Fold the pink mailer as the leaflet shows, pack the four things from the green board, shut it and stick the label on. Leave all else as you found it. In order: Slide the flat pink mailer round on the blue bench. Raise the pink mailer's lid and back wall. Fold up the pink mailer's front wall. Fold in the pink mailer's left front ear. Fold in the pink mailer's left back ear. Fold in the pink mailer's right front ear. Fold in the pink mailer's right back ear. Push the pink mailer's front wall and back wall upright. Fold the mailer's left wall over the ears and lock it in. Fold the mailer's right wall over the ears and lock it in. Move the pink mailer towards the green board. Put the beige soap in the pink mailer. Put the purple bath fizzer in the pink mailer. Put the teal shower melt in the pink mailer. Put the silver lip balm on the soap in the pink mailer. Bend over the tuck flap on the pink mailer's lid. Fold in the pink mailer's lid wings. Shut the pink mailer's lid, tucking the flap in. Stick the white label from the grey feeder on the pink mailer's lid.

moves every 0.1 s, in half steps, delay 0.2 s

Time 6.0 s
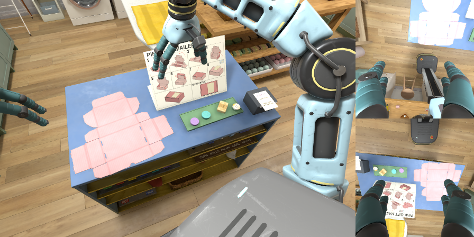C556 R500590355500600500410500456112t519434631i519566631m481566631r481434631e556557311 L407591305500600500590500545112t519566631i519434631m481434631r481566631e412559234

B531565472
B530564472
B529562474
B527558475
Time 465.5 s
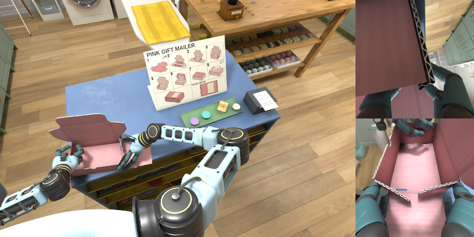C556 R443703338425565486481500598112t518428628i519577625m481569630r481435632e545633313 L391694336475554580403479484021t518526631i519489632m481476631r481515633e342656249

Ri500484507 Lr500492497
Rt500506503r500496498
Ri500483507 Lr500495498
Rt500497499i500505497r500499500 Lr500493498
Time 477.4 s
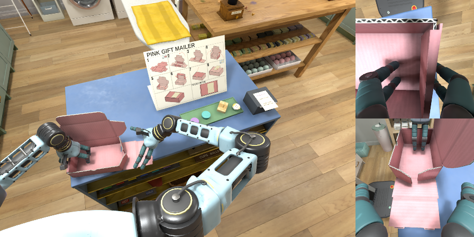C556 R458694340426566485480500598112t518410617i519590617m481590616r481410616e554626306 L395706332502600501401502484060t518538631i519462631m481462631r481538631e352653269

R529484491510504453500t500511507i500490506m500490506r500510506 L508514474m500495500
R530482490510504448500t500512508i500487508m500487508r500513508e496464514 L508514472i500499501
R530484490510504448500t500513506i500487506m500487506r500513506e491468518 L508514472m500497500
R529484491510504448500t500513503i500487504m500487504r500513504e484476522 L506514473i500501501m500498500
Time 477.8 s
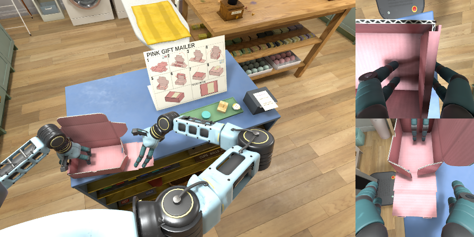C556 R462692339441580488481501598112t518425626i519576625m481576626r481425626e555623307 L396706331502600501401502484062t518538631i519460631m481460631r481538631e351653268

R527484491509504451500t500512502i500489503m500488502r500512502 L506514473m500499500
R523488493509504457500t500513501i500486501m500486501r500513501 Li500502501m500500501
R515490495506502468500t500513500i500487500m500487500r500512500 L500514487i500503502m500501501
R507496496504500480500t500511500i500488500m500488500r500511500 Lm500502501
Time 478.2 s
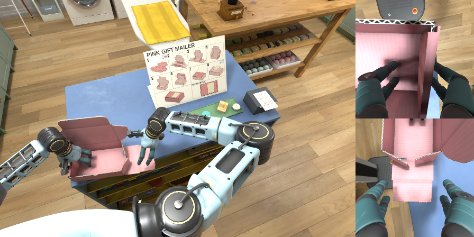C556 R468690337466594494483500599101t518443631i519560631m481558631r481442631e553618310 L398706327502600501401502484063t518538631i519459631m481459631r481538631e350654266

R501502496502500487500t500511500i500489500m500489500r500511500 Li500504501
R497504497t500505500i500490500m500495500r500510500 Lm500503500
R493506498t500505500i500495500m500495500r500504500 Li500505501m500503500
R493506498i500495500m500495500r500504500 Lm500504500
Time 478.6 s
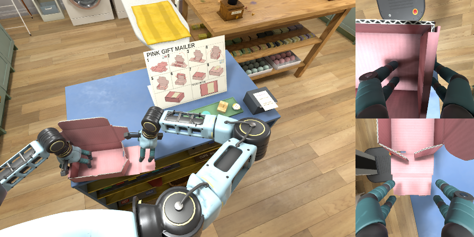C556 R469690337475597496483500599074t518456631i519546631m481546631r481454631e551618312 L398706327502600501401503484062t518538631i519460631m481459631r481538631e350654265

R493506498t500504500i500494500m500493500r500505500
R492506496t500513499i500479498m500479498r500520498 Li500505501m500504500
R492504496t500505500i500493500m500493500r500506500 Lm500505500
R491504497t500497500i500504500m500503500r500497500 Li500506501
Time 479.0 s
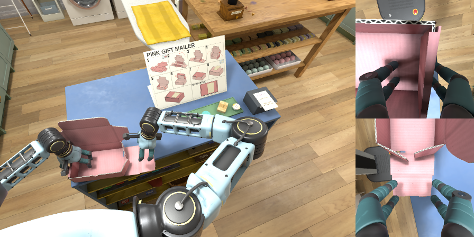C556 R468691337476597496483500599065t518459631i519540631m481541631r481459631e551618313 L398706327503600501401503484062t518538631i519460631m481460631r481538631e350654266

R491504499 Lm500505500
R491506499i500508500 Li500506500m500505500
R493506498 Lm500505500
R492506496 Li500507500m500505500
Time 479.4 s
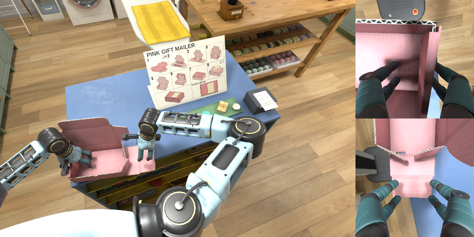C556 R467692337476597496483500599063t518460631i519539631m481539631r481461631e550619313 L398706327503600501401503484062t518538631i519461631m481461631r481538631e350654266

R492506496 Lm500505500
R491506497 Lm500505500
R491506499
R491504499
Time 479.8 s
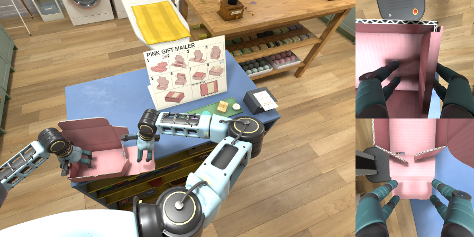C556 R467693337476597496483500599066t518459631i519541631m481540631r481459631e549619314 L398706327502600501401503484061t518538631i519462631m481462631r481538631e351654266

R493504498
R493504498
R493506498 Li500506501
R493504498
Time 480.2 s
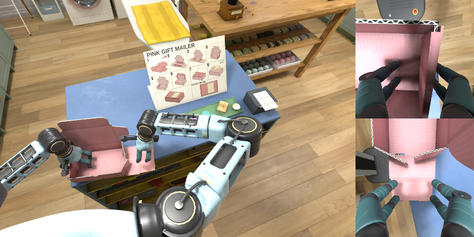C556 R466693336476597496483500599066t518459631i519541631m481540631r481459631e548620314 L398706327502600501401503484060t518538631i519462631m481462631r481538631e351654266

hold
hold
hold
Li500507501
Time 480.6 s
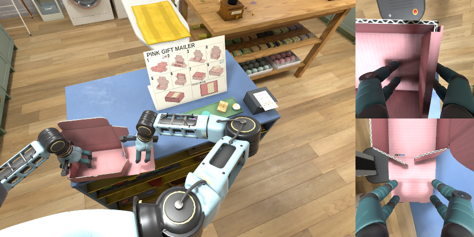C556 R465694336476597496483500599066t518459631i519541631m481540631r481459631e548620315 L398706327502600501401503484060t518538631i519462631m481462631r481538631e351654266

L494514496
hold
R497498499
hold
Lm500504501
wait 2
R468510487500502500500 L497514497
R444518476500506500500 L497514499
R429522475
R431518481e446514535 L497516499
